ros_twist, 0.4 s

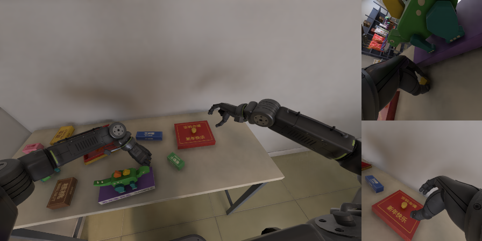R 513 -252 188, 21 42 -88, 95 12 29, 53, tips 12 6 105, 20 72 106, 6 72 105, -8 34 55, -18 33 50. L 469 78 13, 15 -21 -97, 80 60 0, 14, tips 13 -21 104, 12 -59 106, 5 -37 62, -8 -34 56, -18 -33 50. Base. Camera 133 -19 586, 70 -15 -70, -21 -98 0

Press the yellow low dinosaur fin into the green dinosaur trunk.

right_twist: {linear: {x: 0.000, y: 0.000, z: 0.000}, angular: {x: 0.00, y: 0.00, z: 0.00}}
right_gripper: {position: 0.053}
right_thumb: {thumb_x: 0.000, thumb_y: 0.000, thumb_z: 0.000}
right_index: {index_x: 0.000, index_y: 0.000, index_z: 0.000}
right_middle: {middle_x: 0.000, middle_y: 0.000, middle_z: 0.000}
right_ring: {ring_x: 0.000, ring_y: 0.000, ring_z: 0.000}
right_little: {little_x: 0.000, little_y: 0.000, little_z: 0.000}
left_twist: {linear: {x: 0.000, y: 0.000, z: 0.000}, angular: {x: 0.00, y: 0.00, z: 0.00}}
left_gripper: {position: 0.000}
left_thumb: {thumb_x: 0.000, thumb_y: -0.007, thumb_z: 0.000}
left_index: {index_x: 0.001, index_y: 0.010, index_z: -0.002}
left_middle: {middle_x: 0.000, middle_y: 0.000, middle_z: 0.000}
left_ring: {ring_x: 0.000, ring_y: 0.000, ring_z: 0.000}
left_little: {little_x: 0.000, little_y: 0.000, little_z: 0.000}
cmd_vel: {linear: {x: 0.000, y: 0.000}, angular: {z: 0.000}}
